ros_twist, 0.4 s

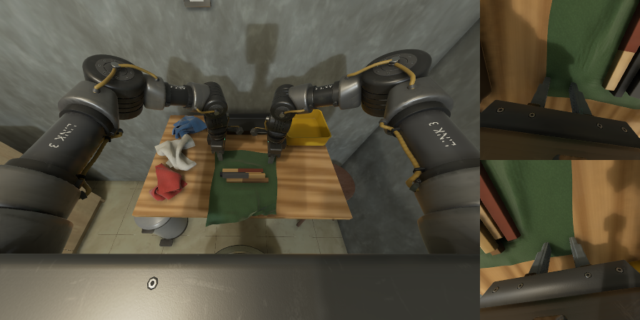R 549 -135 13, 0 0 -100, 100 -6 0, 38. L 566 84 13, 0 -1 -100, -100 6 0, 38. Base. Head 0 55. Camera 121 0 601, 57 0 -82, 0 -100 0

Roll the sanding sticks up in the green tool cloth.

right_twist: {linear: {x: 0.000, y: 0.000, z: -0.001}, angular: {x: 0.00, y: -0.01, z: 0.00}}
right_gripper: {position: 0.030}
left_twist: {linear: {x: 0.000, y: -0.002, z: 0.000}, angular: {x: 0.00, y: 0.00, z: 0.00}}
left_gripper: {position: 0.031}
cmd_vel: {linear: {x: 0.000, y: 0.000}, angular: {z: 0.000}}
head: {pan: 0.00, tilt: 0.00}
